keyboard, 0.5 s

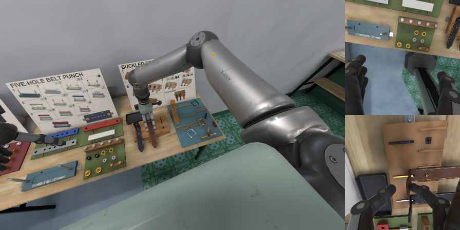R -156 614 423, -1 100 -4, 31 -3 -95, 24, tips 0 -21 145, 23 102 130, 0 20 147, -23 102 129. L -442 362 120, 0 100 0, 93 0 37, 126, tips 0 76 145, 23 -74 147, 0 -74 147, -23 -74 147. Base. Head -22 54. Camera 708, 0 81 59, 100 0 0

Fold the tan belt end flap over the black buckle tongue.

R> d50 r21 w57 e2 l1
